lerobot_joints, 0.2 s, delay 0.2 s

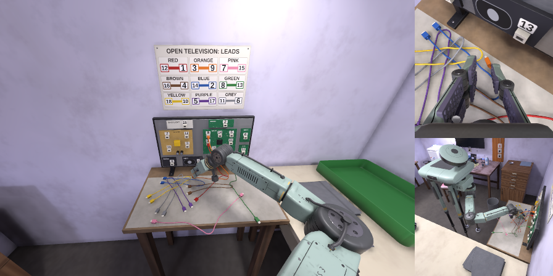R joints 64 90 -85 106 92 -54 9, 821 19 73, 47 45 -76, 59 -80 -11, 22. Torso joints 607. Base. Head -3 27. Camera 247 -5 567, 89 -5 -45, -5 -100 0
{"j1.pos": 63.6, "j2.pos": 89.8, "j3.pos": -84.8, "j4.pos": 106.2, "j5.pos": 91.9, "j6.pos": -54.5, "j7.pos": 8.5, "grip.pos": 18, "t1.pos": 607.2, "forward.pos": 0.0, "left.pos": 0.0, "turn_left.pos": 0.0, "pan.pos": -3.1, "tilt.pos": 27.0}

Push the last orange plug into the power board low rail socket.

{"j1.pos": 54.8, "j2.pos": 102.3, "j3.pos": -88.9, "j4.pos": 111.0, "j5.pos": 79.6, "j6.pos": -61.9, "j7.pos": 38.2, "grip.pos": 18, "t1.pos": 607.3, "forward.pos": 0.1, "left.pos": 0.0, "turn_left.pos": 0.0, "pan.pos": -3.1, "tilt.pos": 27.0}
